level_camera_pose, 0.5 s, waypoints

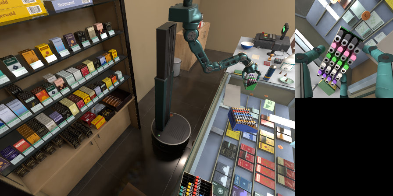R 867 767 1045, 25 97 -8, -92 26 28, 109, tips 0 -63 152, 54 31 152, -55 32 153. Base. Camera 1826, -3 67 74, 100 5 0
R717692511525597492408526528109t500500500i500500500m500500500 B500500500

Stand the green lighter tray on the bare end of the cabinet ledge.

R717699511516599495406517529109m500499500
